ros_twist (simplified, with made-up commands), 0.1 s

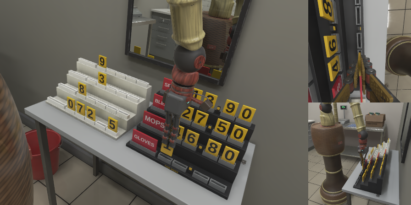R 581 -93 846, 0 1 -100, -96 -26 -1, 5. Base. Camera 131 -399 1272, 65 58 -49, 71 -69 13

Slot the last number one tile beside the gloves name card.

twist: {linear: {x: -0.003, y: -0.003, z: -0.041}, angular: {x: 0.00, y: 0.00, z: 0.00}}
gripper: {position: 0.000}
cmd_vel: {linear: {x: 0.000, y: 0.000}, angular: {z: 0.00}}
